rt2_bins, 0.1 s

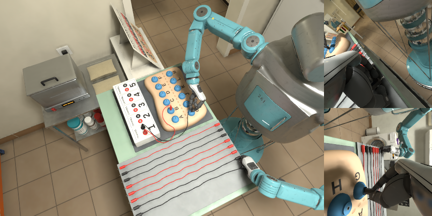R 390 -227 953, 59 20 -79, -25 97 6, 0, tips 14 37 123, 16 57 125, 6 45 62. L 341 154 853, 0 0 -100, 32 95 0, 12, tips 17 -27 106, 18 -65 107, 7 -44 74. Base. Camera 757 87 1896, -22 -39 -89, -83 56 -3

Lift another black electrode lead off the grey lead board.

0 128 128 128 128 128 128 255 126 117 133 126 141 134 128 128 128 128 128 128 128 128 128 255 128 126 127 129 130 127 128 128 128 128 128 128
